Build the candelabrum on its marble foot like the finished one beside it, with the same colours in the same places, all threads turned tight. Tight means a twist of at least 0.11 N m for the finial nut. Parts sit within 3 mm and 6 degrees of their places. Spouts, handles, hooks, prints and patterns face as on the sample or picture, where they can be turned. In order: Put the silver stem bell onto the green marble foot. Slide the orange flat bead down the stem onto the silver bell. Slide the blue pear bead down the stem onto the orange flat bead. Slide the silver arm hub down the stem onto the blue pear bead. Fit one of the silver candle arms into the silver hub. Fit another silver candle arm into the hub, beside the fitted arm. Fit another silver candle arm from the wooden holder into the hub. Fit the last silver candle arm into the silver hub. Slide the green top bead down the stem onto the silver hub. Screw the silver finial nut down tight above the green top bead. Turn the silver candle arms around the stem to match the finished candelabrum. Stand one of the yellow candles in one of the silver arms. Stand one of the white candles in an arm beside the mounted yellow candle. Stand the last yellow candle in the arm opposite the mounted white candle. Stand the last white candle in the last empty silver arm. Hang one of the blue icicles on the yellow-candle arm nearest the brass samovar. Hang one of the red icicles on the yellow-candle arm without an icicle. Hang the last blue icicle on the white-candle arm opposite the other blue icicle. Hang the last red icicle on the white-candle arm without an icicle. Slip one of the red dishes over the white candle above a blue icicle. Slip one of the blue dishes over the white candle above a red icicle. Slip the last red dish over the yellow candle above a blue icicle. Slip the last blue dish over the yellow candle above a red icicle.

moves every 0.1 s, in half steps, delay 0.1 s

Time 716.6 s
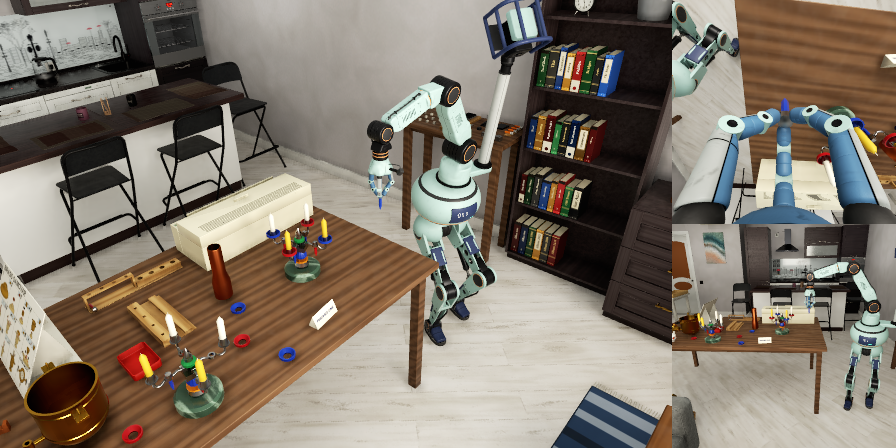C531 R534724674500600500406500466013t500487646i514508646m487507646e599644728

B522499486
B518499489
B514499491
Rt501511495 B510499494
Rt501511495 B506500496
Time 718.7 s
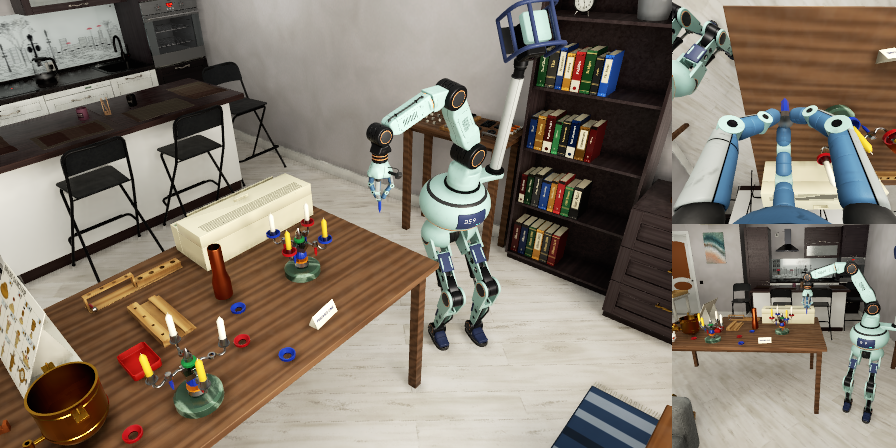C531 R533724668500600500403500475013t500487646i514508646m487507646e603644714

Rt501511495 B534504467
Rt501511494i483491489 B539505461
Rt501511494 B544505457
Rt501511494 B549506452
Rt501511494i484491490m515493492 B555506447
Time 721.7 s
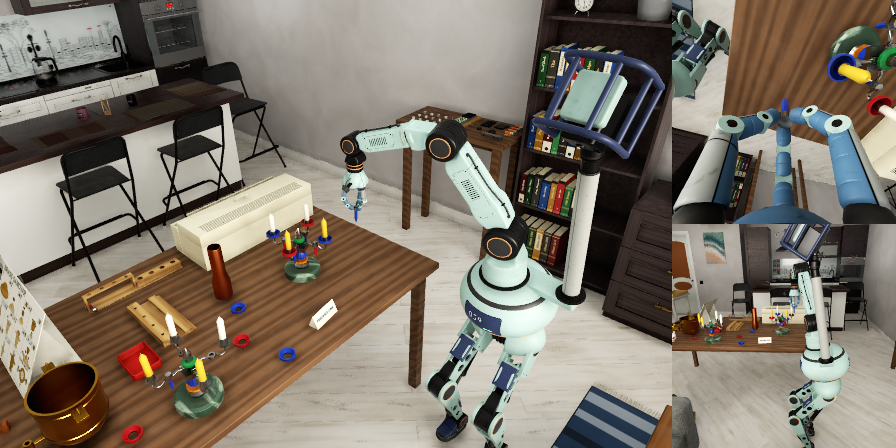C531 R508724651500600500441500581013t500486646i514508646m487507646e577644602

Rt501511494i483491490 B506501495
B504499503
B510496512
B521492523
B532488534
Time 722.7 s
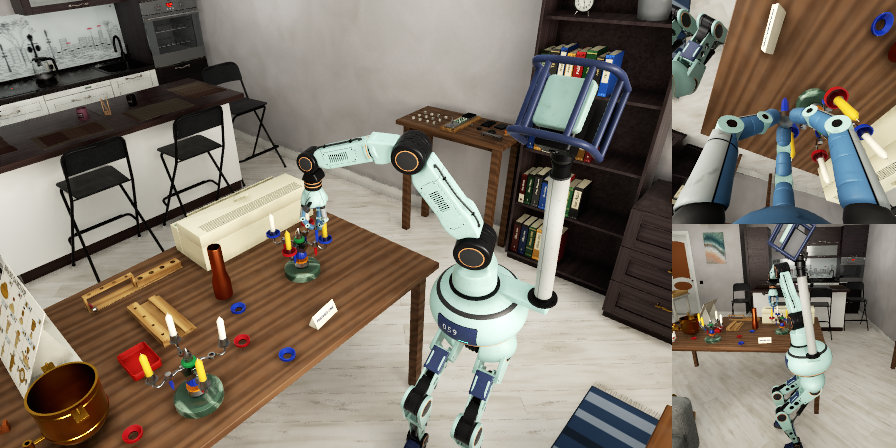C531 R468724615500600500427500568013t500487646i514508645m487507646e548644583

B565479569
B564479568
B561480565
B557481562
B552483556
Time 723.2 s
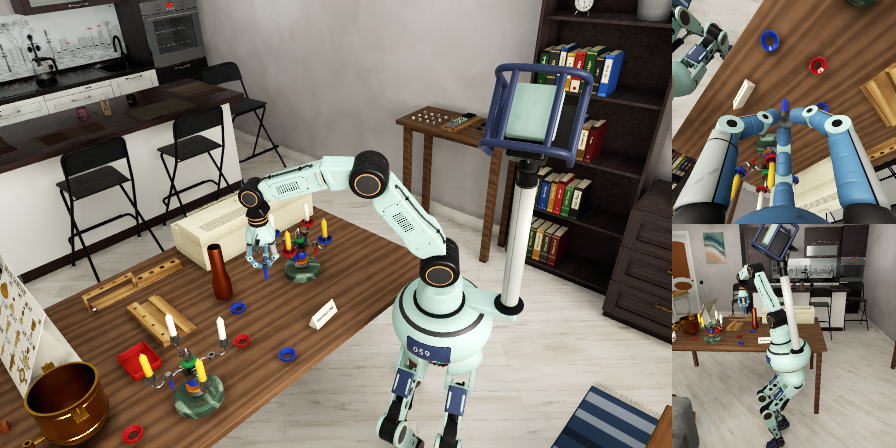C531 R430725561500600500412500547013t500487646i514508645m487507646e516644550

B544485548
B537487539
Rt501511495i484490491m515494492 B527490529
B517493519
B507497509
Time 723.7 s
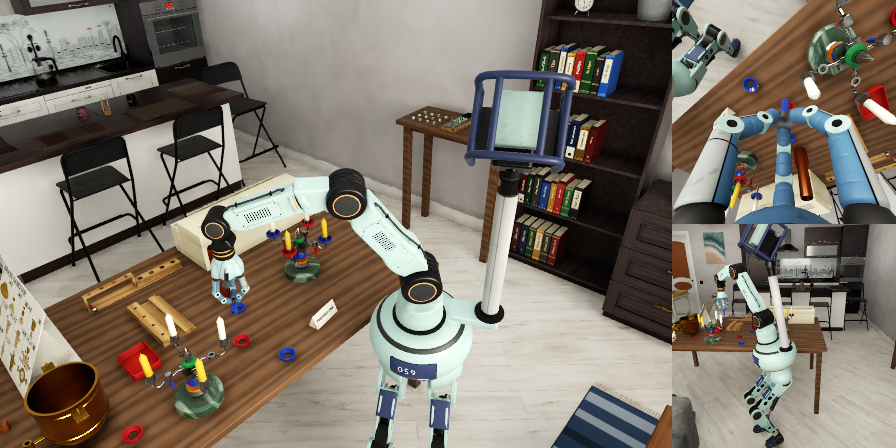C531 R414725524500600500406500534013t500487646i514508646m487507646e500644524

hold
hold
Rt501511495i483491490m515493492
Rt501511495
Rt501511495
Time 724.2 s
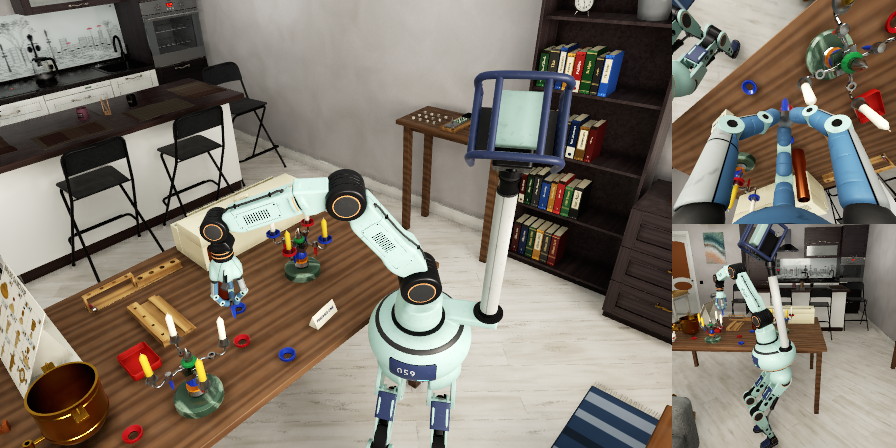C531 R414724523500600500406500533013t500487646i514508646m488507646e499644522

Rt501511495
Rt501511494
Rt501511494
Rt501511494
R500498500t501510494
R497480499500496500500t501510494
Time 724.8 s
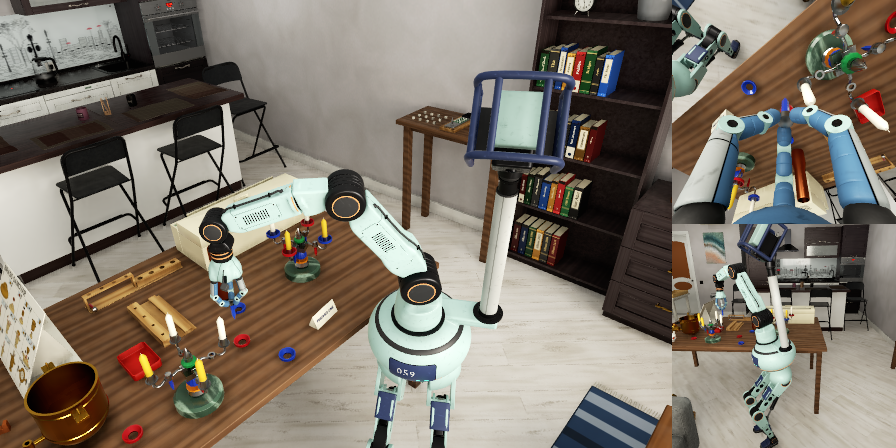C531 R414724523500600500406500533013t500487646i514508646m488508646e499644522

R491462497500492500500t501511495m515492492
R461460487500488500500t501511495
R427472478500484500500t501511495
R410506475500482500500t501511495
R413538475500480500500t501511495
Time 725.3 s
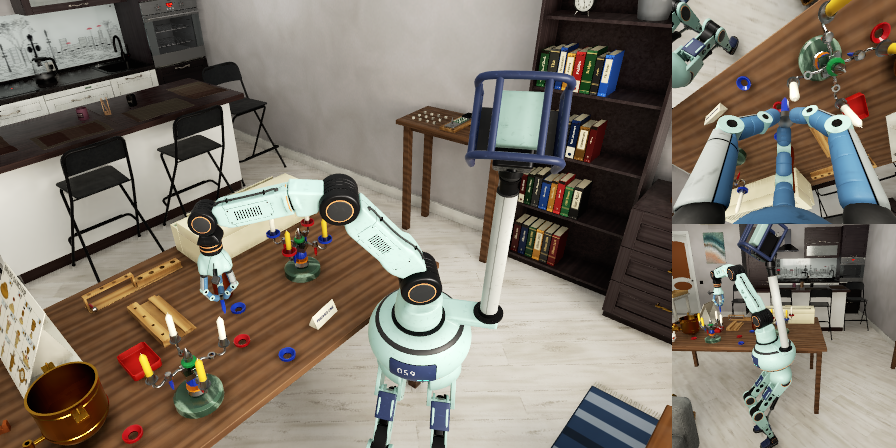C531 R406717520500600500403500524013t500487646i514508646m487507646e492648522

R438570481500480500500t501511495
R466592488501482502500t501511495
R488598496499482503500t501511495
R497592499498484501500t501511494
R500570500500488500500t501511494
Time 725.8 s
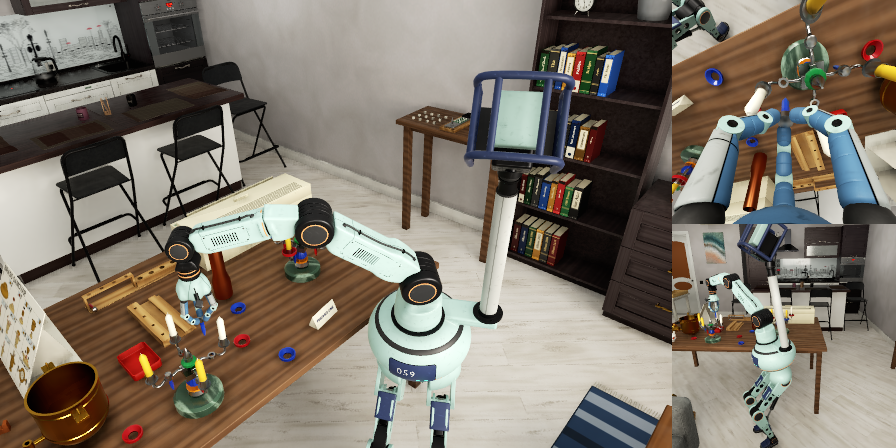C531 R392735516500600500400500507013t500487646i514508646m487507646e478662521

R500548500501490502500t501511494
R502524499t501511494i483491490
Rt501511495
R500500500t501510495m515492491
Rt501510495
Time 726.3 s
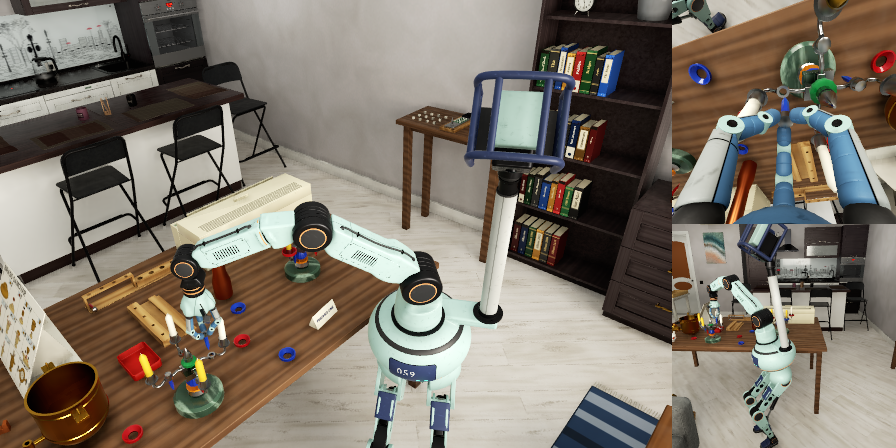C531 R392747516500600500400500499013t500487646i514508646m487507646e476664520

R500502500t501511495
R503514501t501511495
R506528501t501511495
R506532501499500498500t502511495
R503532501t502511495
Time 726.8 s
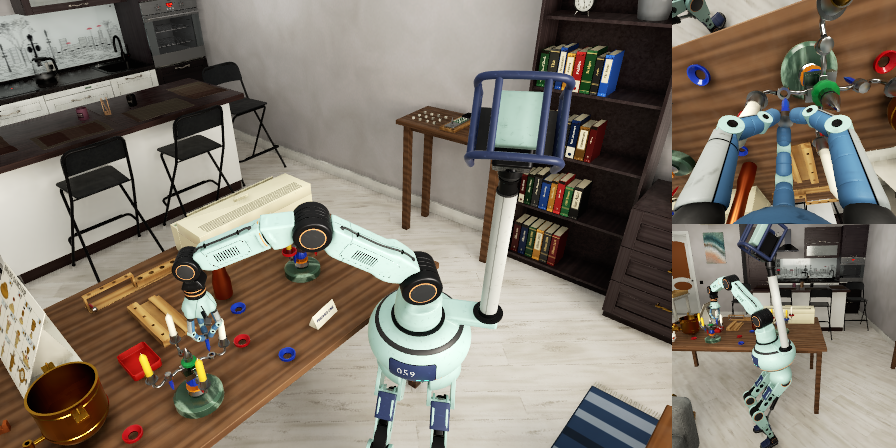C531 R393750516500600500400500500013t500487646i514508646m487507646e476665520

R500532500t502511495
R500536500t502511494
R502544499t502511494
R502548499t502511494
R503540501t502511494
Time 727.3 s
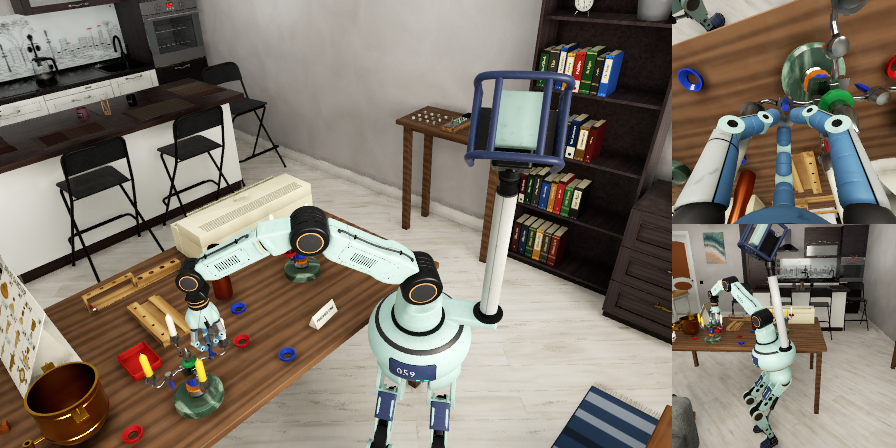C531 R393760516501600500400501500013t500487646i514508646m487507646e474668520

R503528501t502511494
Rt502511495
Rt502510495
R501500502t502510495
Rt502511494
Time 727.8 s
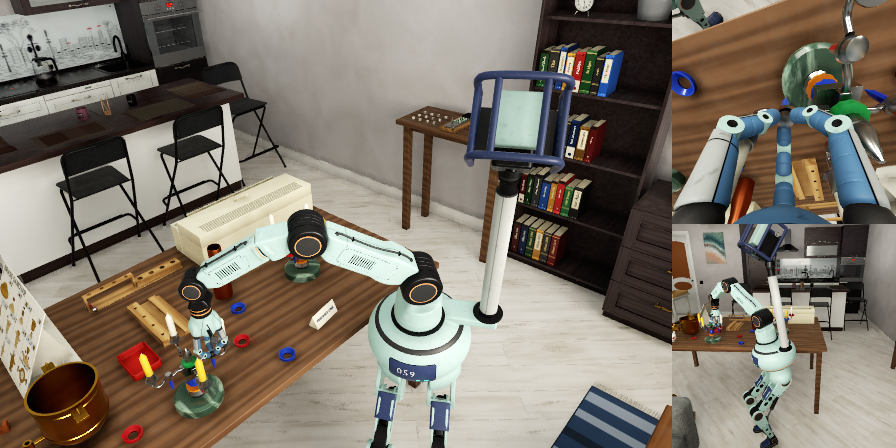C531 R393766516501600500400501500013t500487646i514508646m487507646e473669520

Rt502511495i484492491
Rt502511495
Rt501506497i491495495m508496496
Rt500501500i499499500m501500500
Rt500498500i501501500m498501500
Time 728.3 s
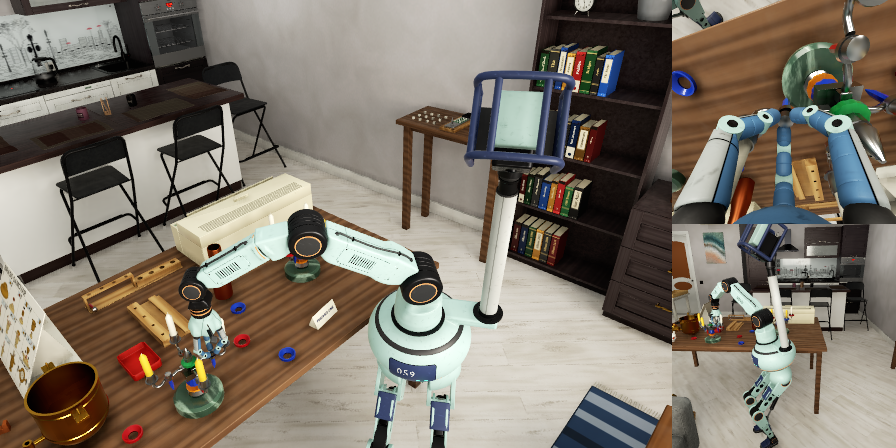C531 R393766516500600500400500500013t500487646i514508646m487507646e473669520

Rt500496500i503502500m497502500
Rt500496499i503502499m497502499
hold
Rt500497500m498501500
Ri500500501
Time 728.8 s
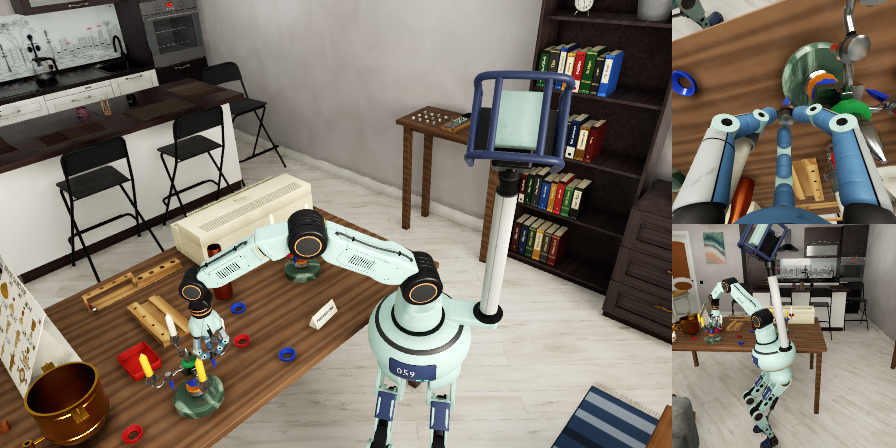C531 R394766516501600500400501500023t500482646i518510645m484510646e473669520

hold
hold
R500478500t500499500m499500500
R500454500
R500424500
R500404500
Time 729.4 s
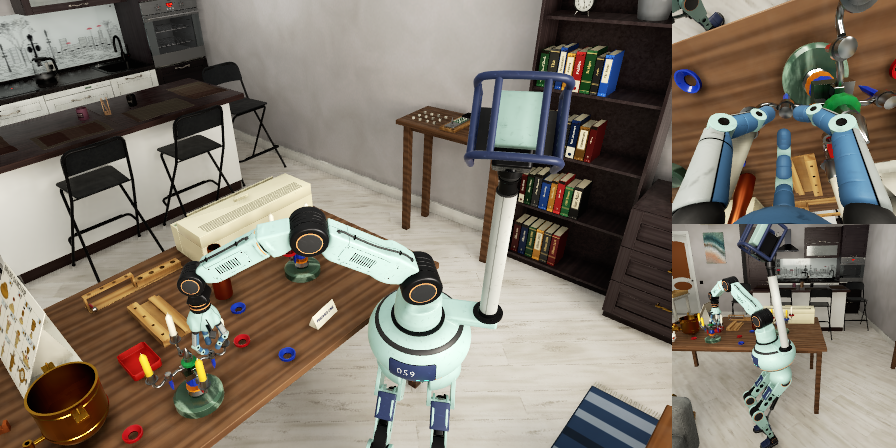C531 R394760516501600500400501500025t500480646i518510646m482510646e474668520

R500398500500500500500
R500394500500498500500t500493500i506503500m494504500
R500400500500492500500t500481500i516509500m484510500
R500408500500484500500t500473501i525515500m475515500
R500420500500476500500t500466500i531518500m469518500
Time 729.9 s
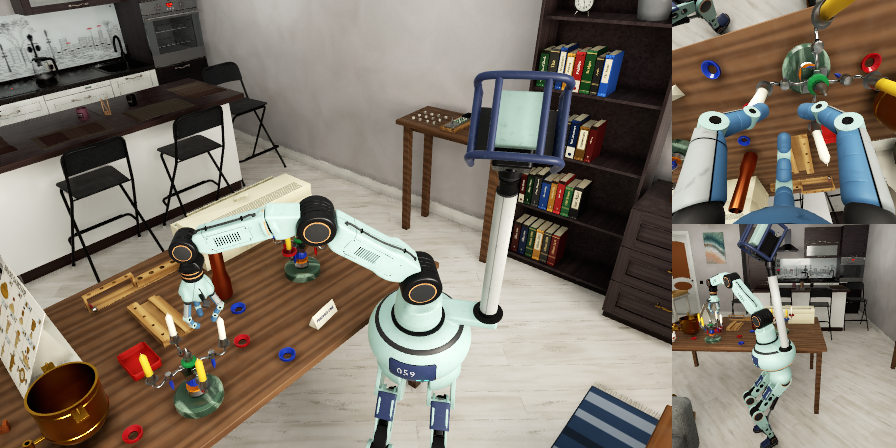C531 R394732516500600500400500495047t500467646i527515647m473516647e479661521

R500432500500472500500t500464500i534520500m466519500
R500450500502476499500t500469500i530518499m470517499
R500468500502484499500t500479500m480511499
R500486500500492500500i509505499
R500496500t500496499
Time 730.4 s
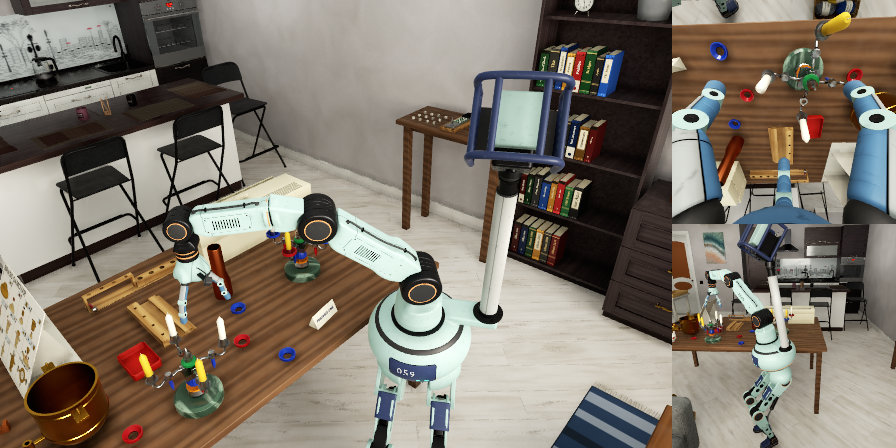C531 R394717516500600500403500475142t500419647i570541646m429541646e480659522

Rt500498499
hold
hold
B495502494
Rt500501500 B486506485
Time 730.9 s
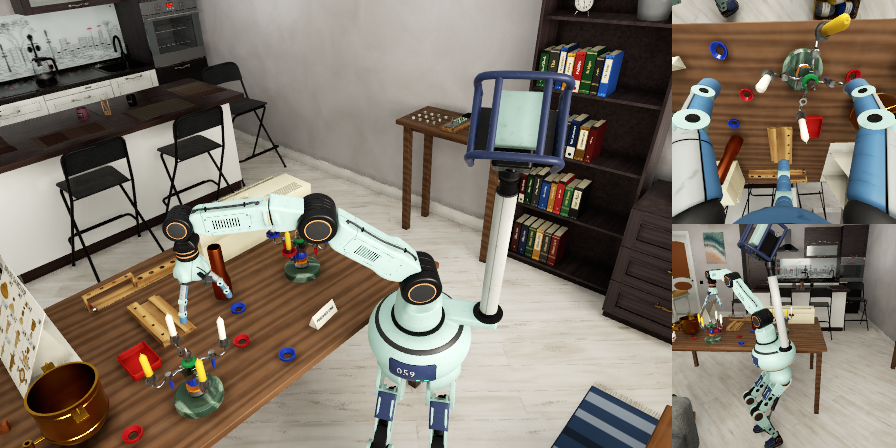C531 R394717516500600500403500475142t500417646i571541647m429541647e480659522

B476511474
B467516464
B459520455
B452523447
B447526441
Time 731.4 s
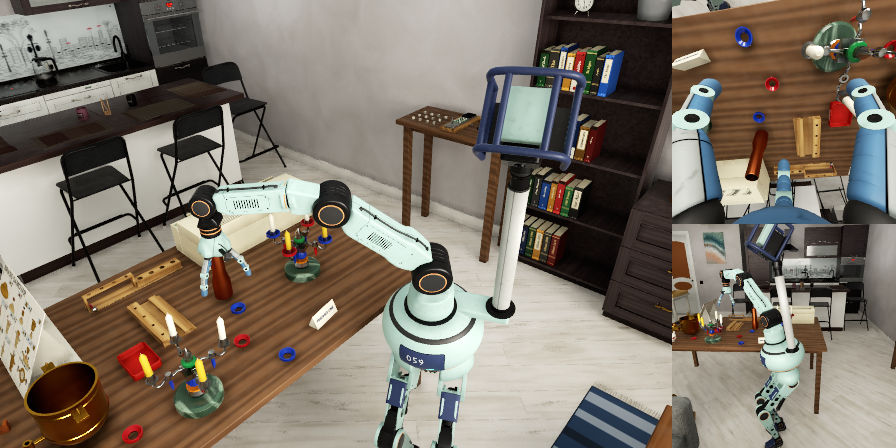C531 R405718549500600500401500488142t500418646i571541647m429541647e490659541

B443528436
R503498501500500500500 B441530433
R502498499 B440530433
B441530433
B444528436
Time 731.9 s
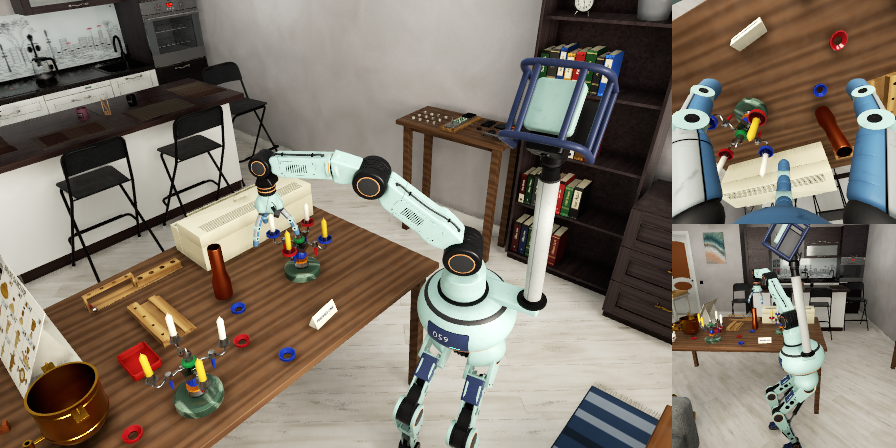C531 R440717608500600500401500512142t500418646i571541647m429541647e519660578

B447526441
B453523448
B459520455
B467516463
B476511472
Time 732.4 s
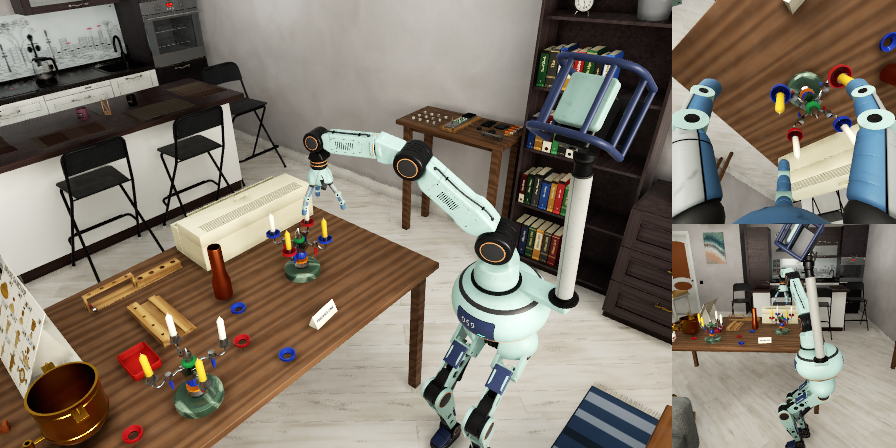C531 R479717648500600500405500532142t500418646i571541647m429541647e552660604

B485507483
hold
B496500503
B492498509
B485497515
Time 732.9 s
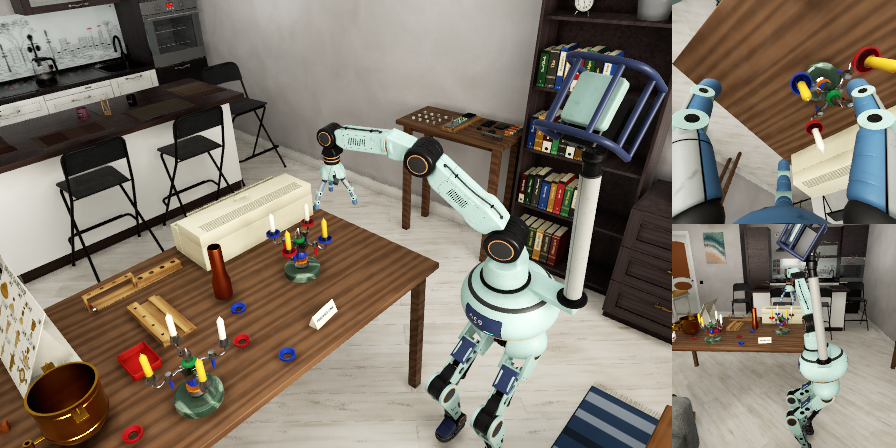C531 R487717654500600500406500535142t500418646i571541647m429541647e562660610

B478496520
B472496526
B466495531
B461494536
B457493541
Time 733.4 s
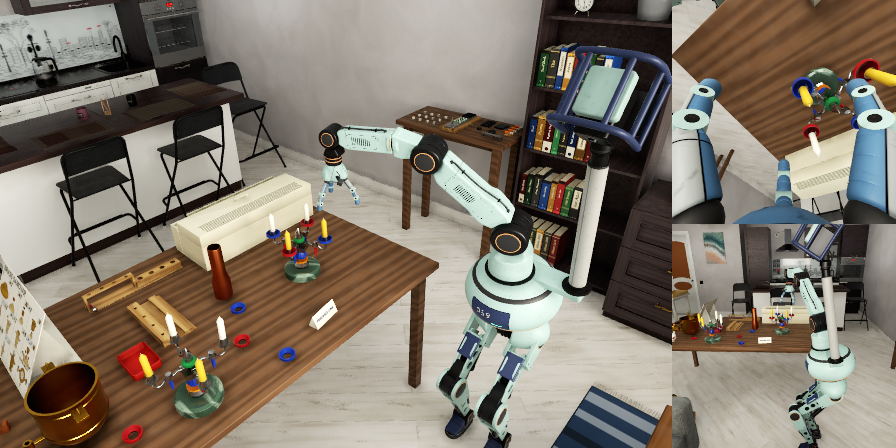C531 R491717653500600500403500525142t500418646i571541647m429541647e569660617

B453491546
B448490550
B443489554
B441489557
B438488559
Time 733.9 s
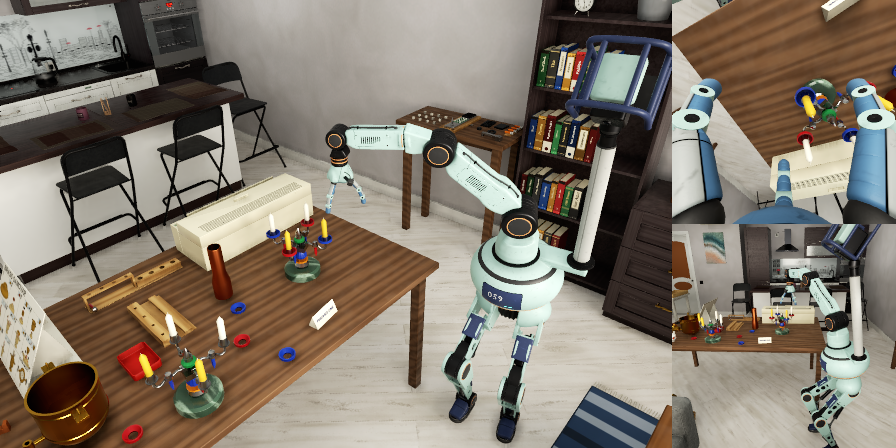C531 R496717650500600500400500508142t500418646i571541647m429541647e578660626

B435487562
B432486565
B430486568
B429486569
B429486568
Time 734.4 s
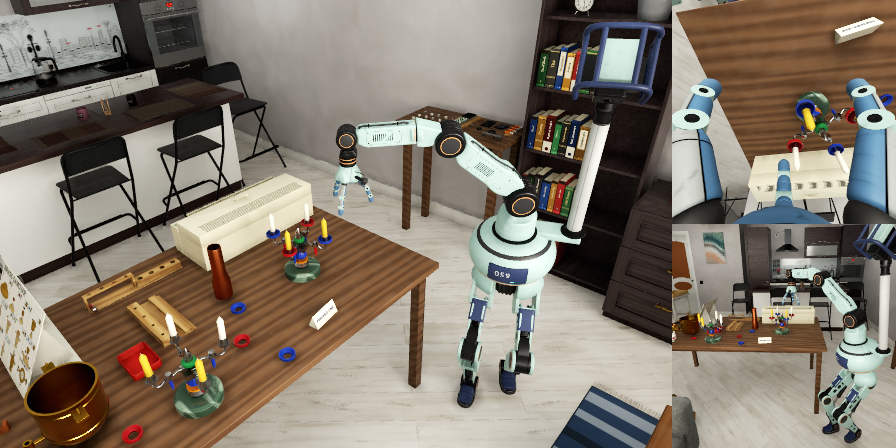C531 R503717648500600500401500484142t500418646i571541647m429541647e589660645

B428486568
B427485570
B428485569
B430486568
B431486566
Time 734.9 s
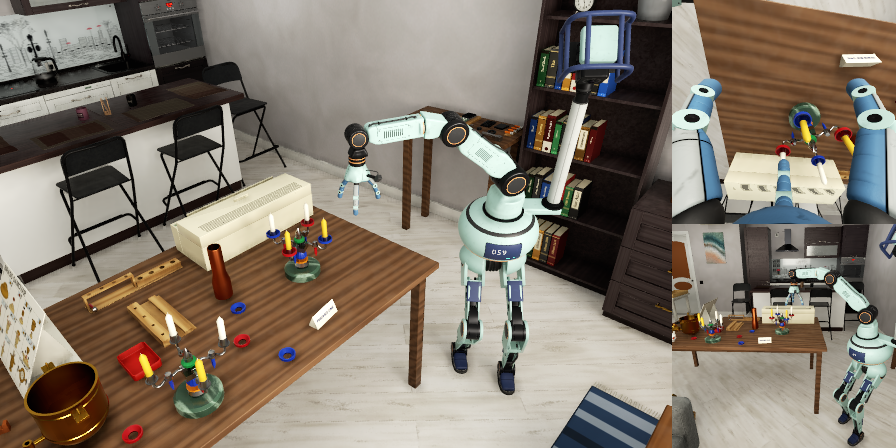C531 R511717648500600500409500459142t500418646i571541647m429541647e595660667

B435487563
B437488560
B439488558
B443489555
B448490550
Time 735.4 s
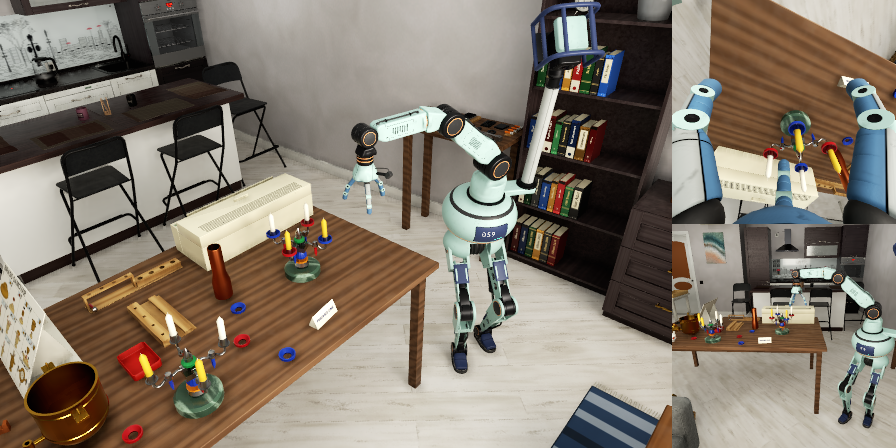C531 R519717650500600500421500439142t500418646i571541647m429541647e596660688

B452492546
B456493542
B461493537
B467494532
B473495527
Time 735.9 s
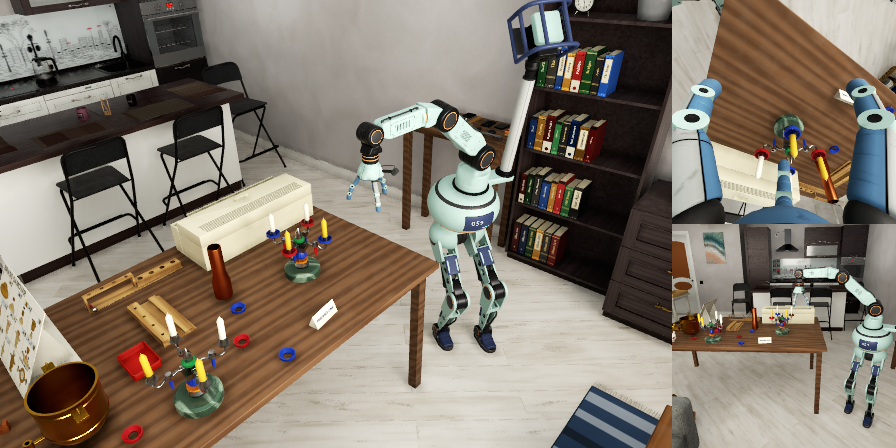C531 R523717652500600500431500427142t500418646i571541647m429541647e593660702

B478497521
B484498515
B490499509
hold
hold
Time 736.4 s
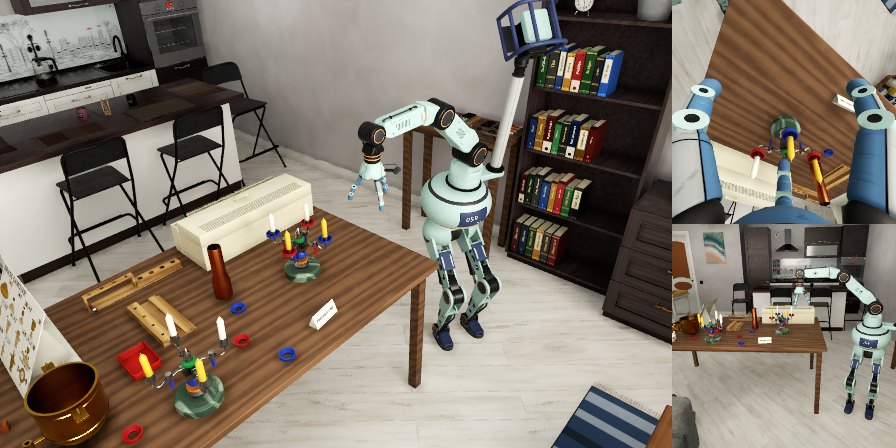C531 R525717653500600500436500423142t500418646i571541647m429541647e591660708

hold
hold
hold
hold
hold
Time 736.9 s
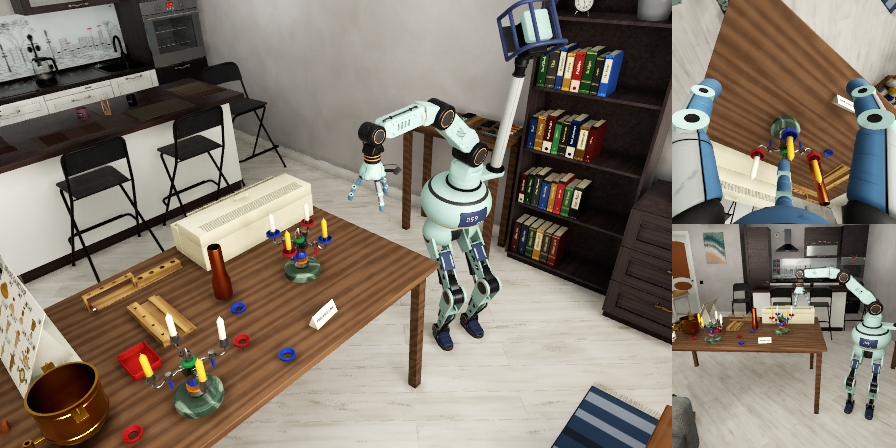C531 R525717653500600500436500423142t500418646i571541647m429541647e591660708

hold
B498500501
B494500503
B490500506
B486500508
B482499511
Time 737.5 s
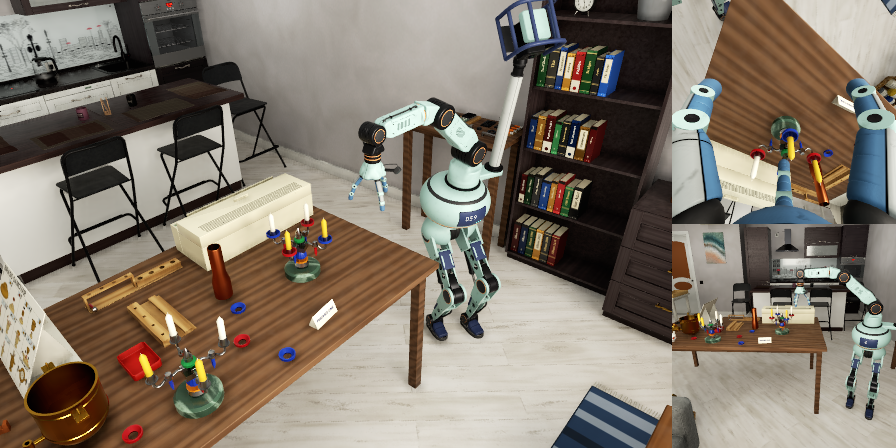C531 R525717654500600500437500422142t500418646i571541647m429541647e591660710

B477499513
B473499515
B469499517
B466499520
B462499522
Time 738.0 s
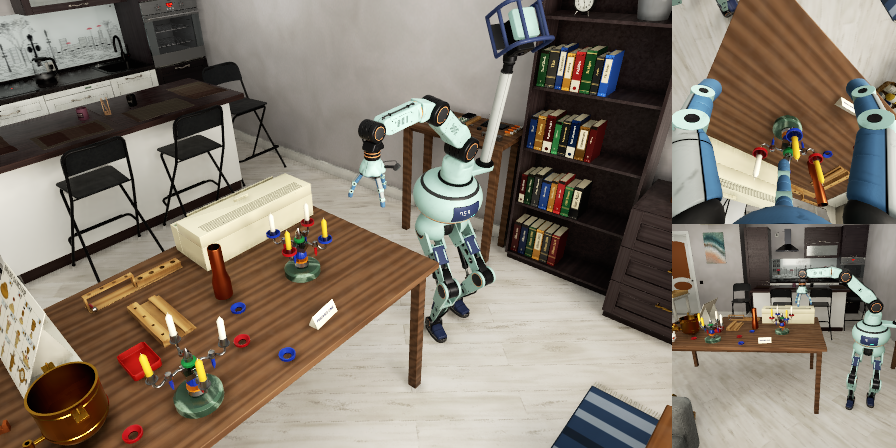C531 R525717661500600500441500419142t500418646i571541647m429541647e588660719

B459499524
B456499525
B452498527
B449498530
B445498532
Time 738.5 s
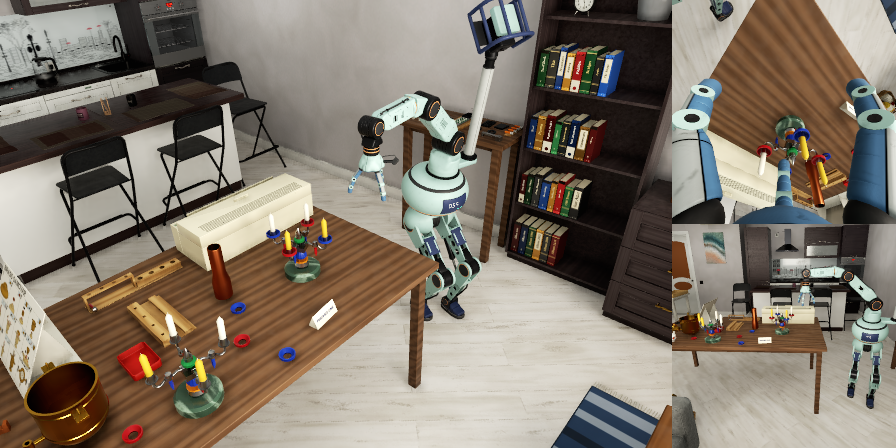C531 R525717672500600500449500414142t500418646i571541647m429541647e582660736

B442498533
B440497534
B437497536
B435497538
B434497538
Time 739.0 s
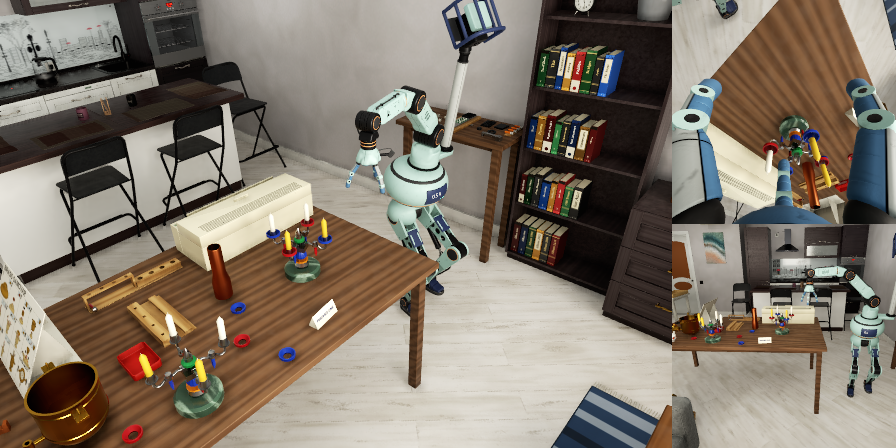C531 R523717687500600500461500408142t500418646i571541647m429541647e571660757

B432496539
B429496541
B427496542
B426496543
B426496543
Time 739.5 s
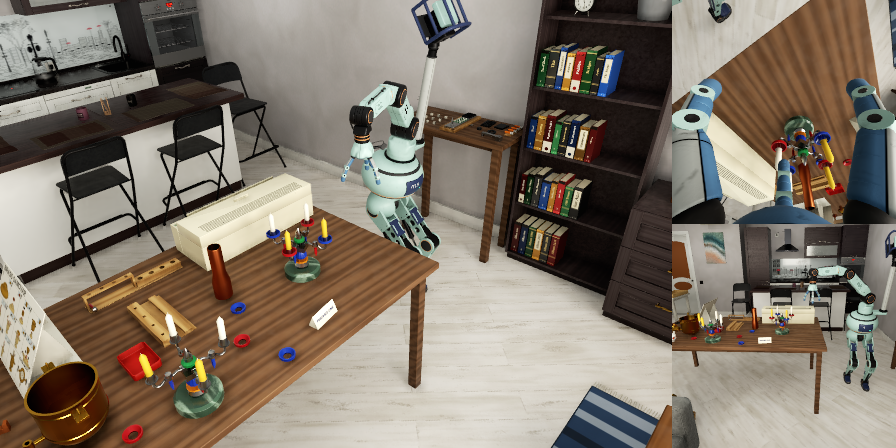C531 R517717704500600500476500403142t500418646i571541647m429541647e555660780

B426497542
B425497543
B425496543
B424496544
B425496543
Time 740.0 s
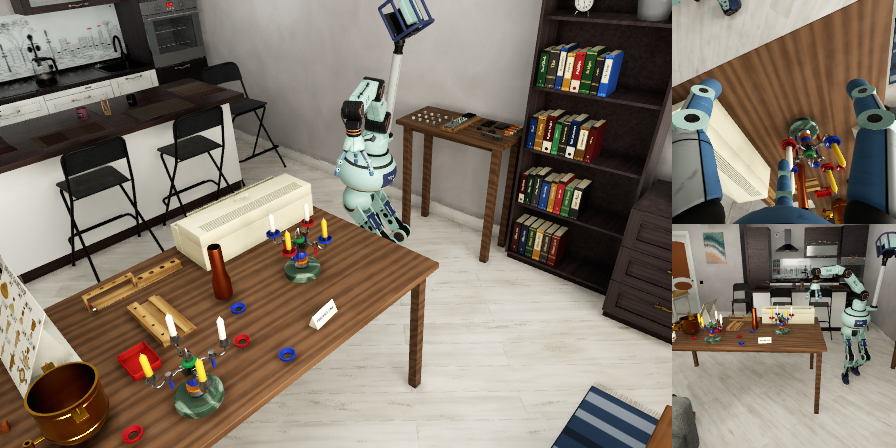C531 R508717723500600500493500400142t500418646i571541647m429541647e529660806

B425496543
B425496544
B426496543
B427496542
B428496541
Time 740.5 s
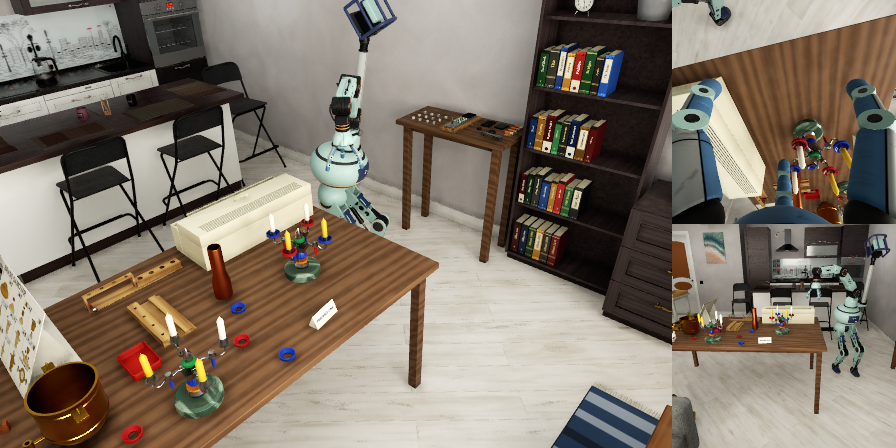C531 R498717736500600500508500400142t500418646i571541647m429541647e509660821

B429497541
B431497539
B433497538
B435497537
B438497536
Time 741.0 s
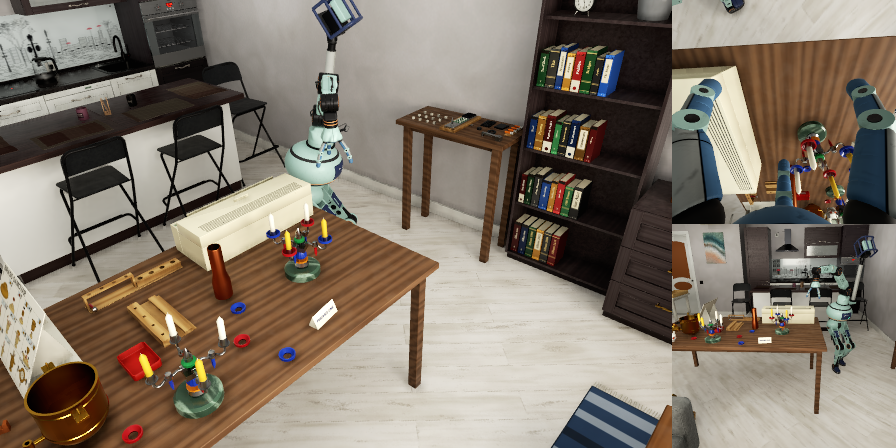C531 R486717749500600500523500403142t500418646i571541647m429541647e484660834

B441497534
B444497533
B447498531
B449498529
B451498528
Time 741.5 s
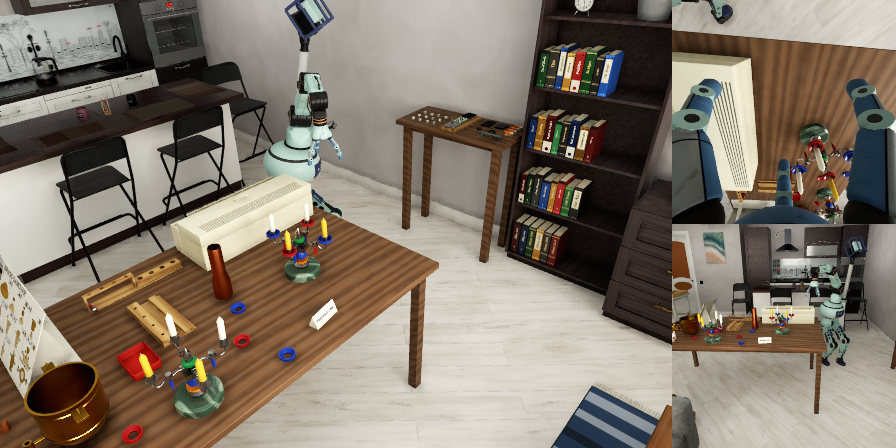C531 R474717758500600500536500407142t500418646i571541647m429541647e457660843

B455499526
B460499523
B463499521
B466499520
B470499517
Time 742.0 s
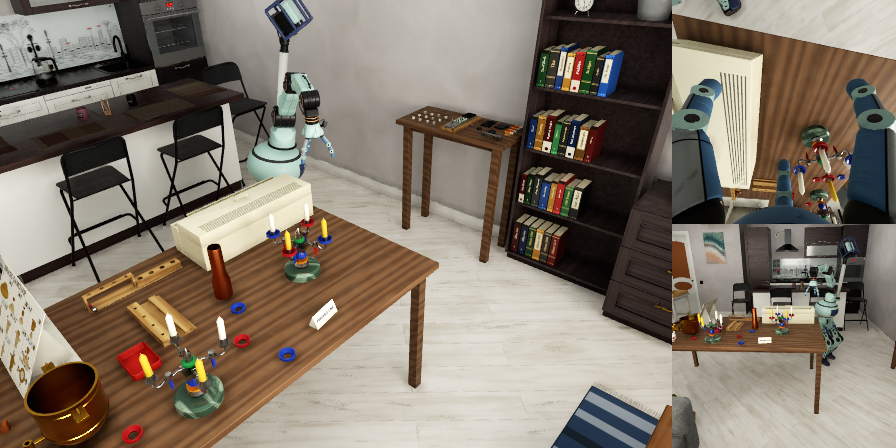C531 R466717763500600500543500410142t500418646i571541647m429541647e444660846

B474499515
B478499513
B482500510
B487500507
B491500505
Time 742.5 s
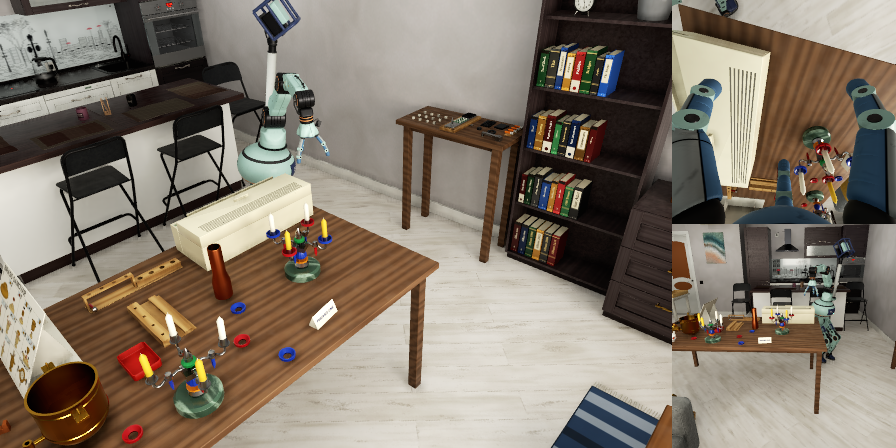C531 R460717766500600500548500412142t500418646i571541647m429541647e434660848

B495500504
hold
hold
hold
hold
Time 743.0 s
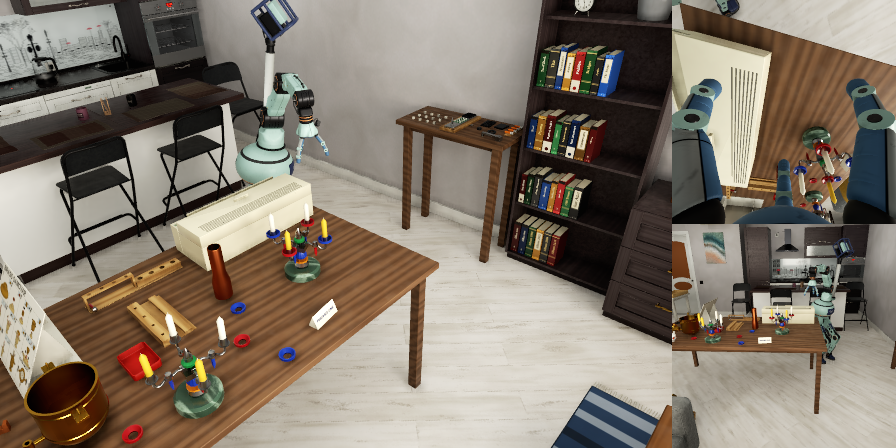C531 R460717766500600500549500413142t500418646i571541647m429541647e432660848

hold
B499500501
B495499504
B489499510
B481498517
B474496523
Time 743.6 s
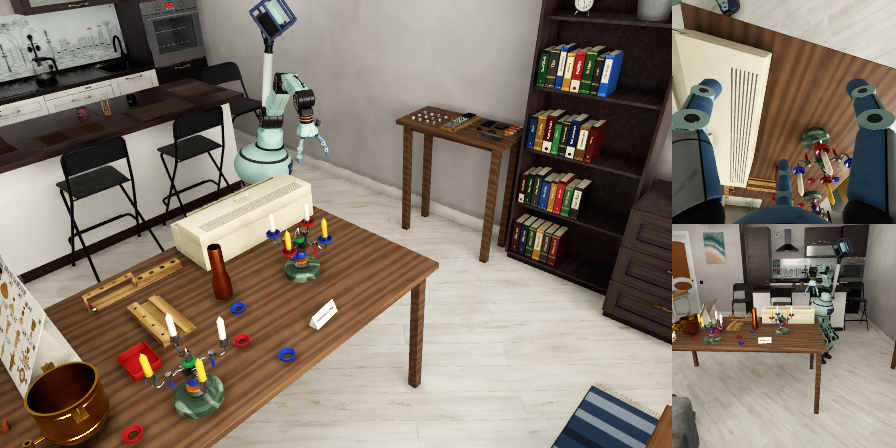C531 R460718767500600500550500414142t500418646i571541647m429541647e431660848

B468495529
B461494535
B456494540
B451493544
B446491548
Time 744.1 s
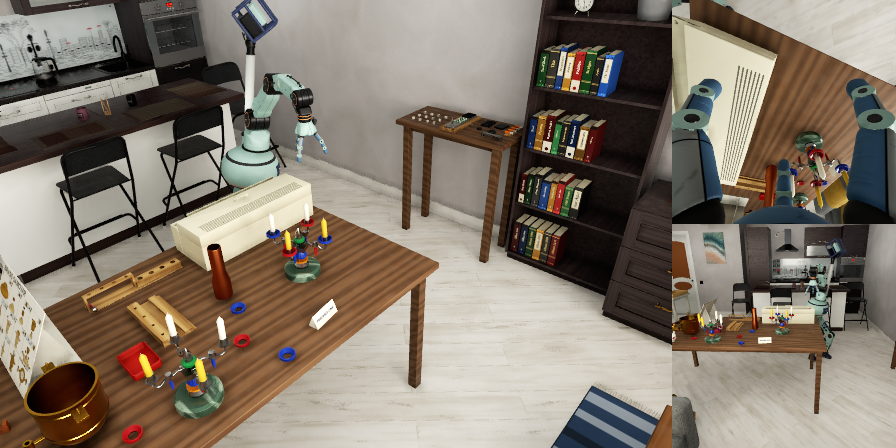C531 R458717771500600500561500421142t500418646i571541647m429541647e420660848

B442490552
B439490555
B435489558
B433488561
B431488562
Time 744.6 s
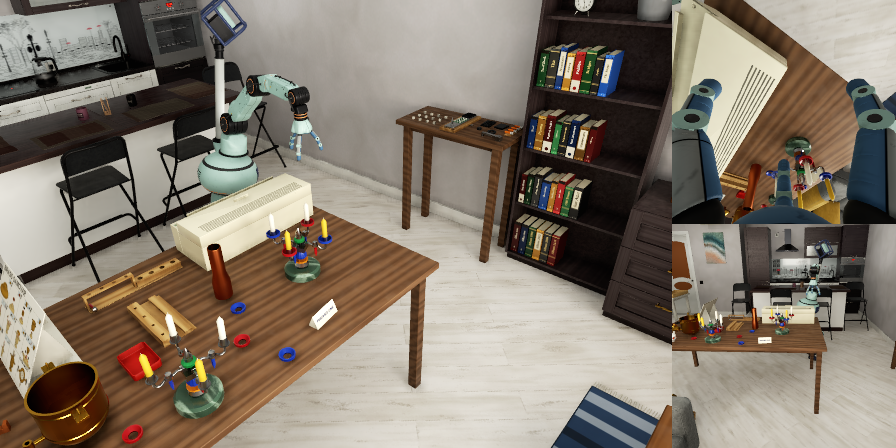C531 R452717777500600500576500435142t500418646i571541647m429541647e400660845

B429488565
B429488564
B429487564
B430487563
B431488563
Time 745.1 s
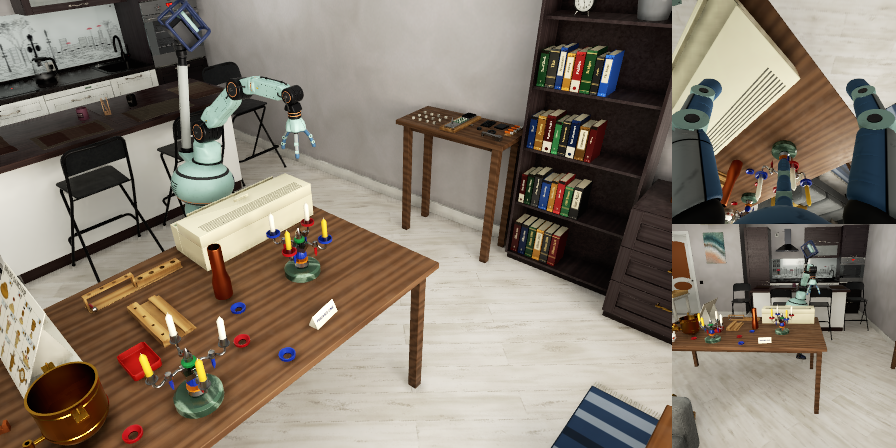C531 R445717783500600500589500455142t500418646i571541647m429541647e379660836

B433489561
B435489559
B439490555
B443491551
B447491548
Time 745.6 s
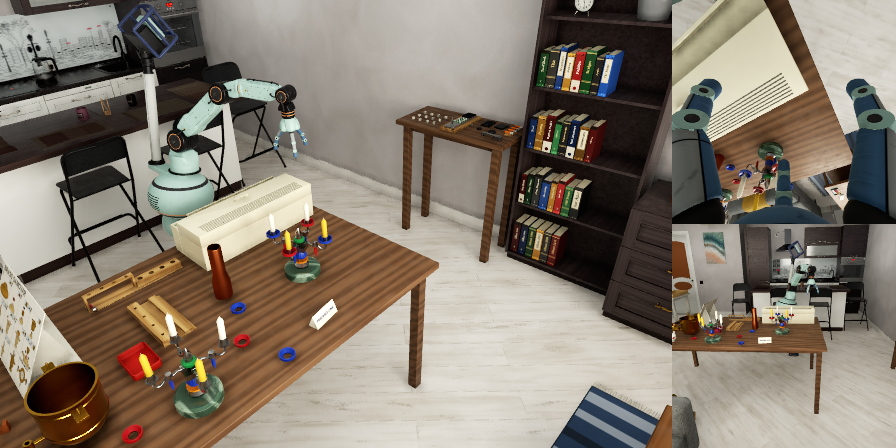C531 R438717786500600500597500476142t500418646i571541647m429541647e361660823

B453492543
B458494538
B463495533
B470496527
B476497521
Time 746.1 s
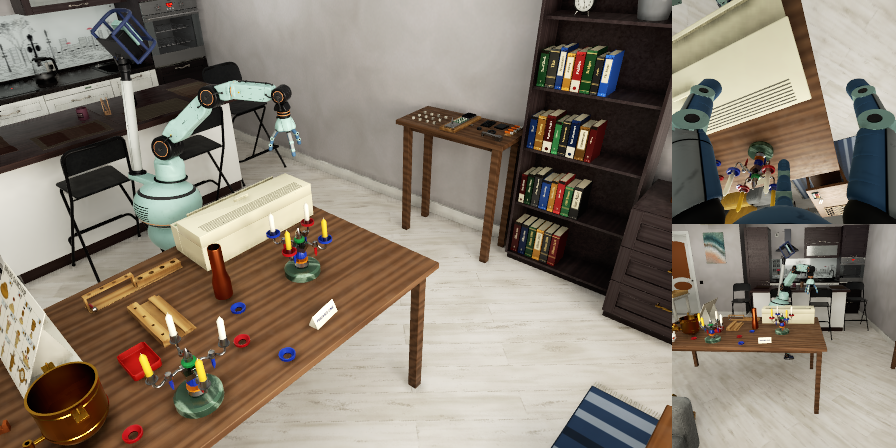C531 R433717787500600500600500490142t500418646i571541647m429541647e350660812

B483498515
B490498509
hold
hold
hold
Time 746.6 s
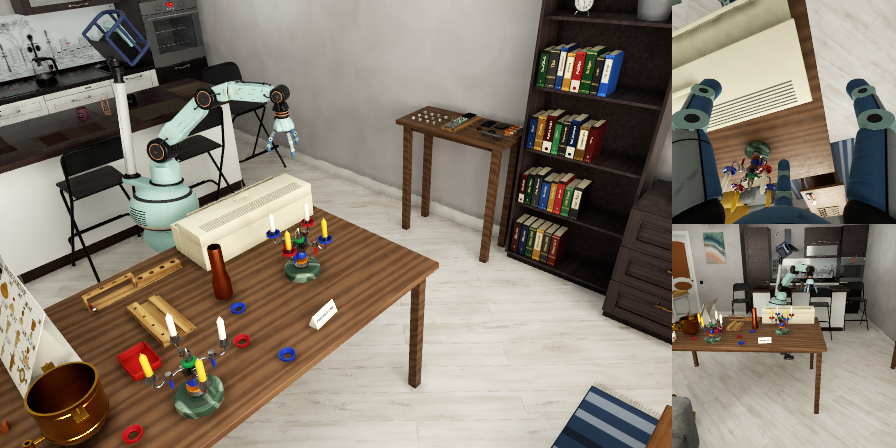C531 R432717787500600500600500494142t500418646i571541647m429541647e347660808

hold
hold
hold
hold
hold
B497500499
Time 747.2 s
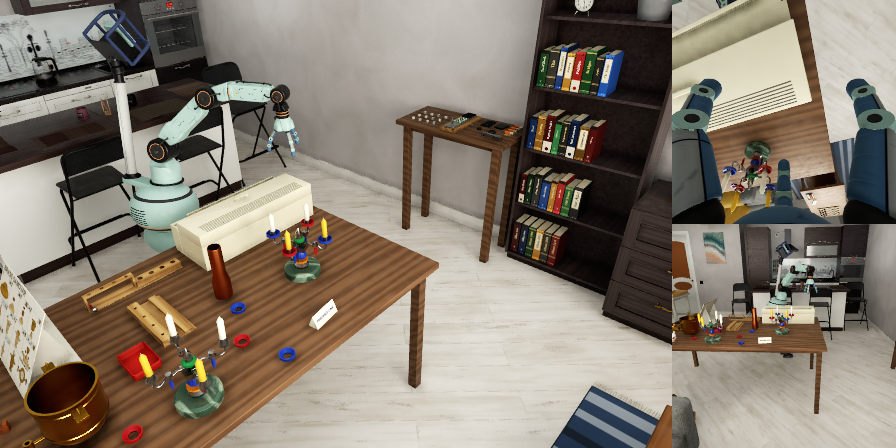C531 R432717788500600500600500494142t500418646i571541647m429541647e347660808

B493500499
B487499498
B482498497
B477498496
B473499495
